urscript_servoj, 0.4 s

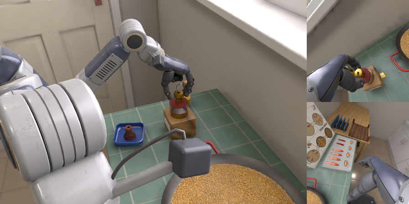R joints -54 83 66 108 -97 -87 44, 458 -257 279, 25 18 -95, -2 -98 -19, 96, tips 15 -12 123, 21 106 124, 4 106 125, -13 107 122, -28 104 102. L joints 34 34 -21 98 8 -94 10, 534 348 153, 0 -1 -100, -94 -34 0, 35, tips 15 -22 124, 24 -72 125, 6 -72 125, -10 -39 65, -22 -39 59. Torso joints 572. Base. Camera 481 -352 633, -3 81 -58, 100 -3 -8
servoj([-0.9503, 1.4434, 1.1442, 1.8773, -1.6987, -1.5214, 0.7708]) # right
rq_move(0) # right
set_thumb([0.015, -0.012, 0.123]) # right
set_index([0.021, 0.106, 0.124]) # right
set_middle([0.004, 0.106, 0.125]) # right
set_ring([-0.013, 0.107, 0.122]) # right
set_little([-0.028, 0.104, 0.102]) # right
servoj([0.6014, 0.6020, -0.3680, 1.7173, 0.1373, -1.6356, 0.1819]) # left
rq_move(162) # left
set_thumb([0.015, -0.022, 0.124]) # left
set_index([0.024, -0.072, 0.125]) # left
set_middle([0.006, -0.072, 0.125]) # left
set_ring([-0.010, -0.039, 0.065]) # left
set_little([-0.022, -0.039, 0.059]) # left
set_torso([0.572])
set_base([0.000, 0.000, 0.0000])

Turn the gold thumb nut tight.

servoj([0.3342, 0.7071, -0.3564, 1.5357, -0.3851, -1.9160, 0.9931]) # left
set_index([0.023, -0.072, 0.125]) # left
set_middle([0.006, -0.073, 0.125]) # left
set_ring([-0.010, -0.040, 0.066]) # left
set_little([-0.022, -0.039, 0.060]) # left
set_base([0.000, 0.000, 0.0005])
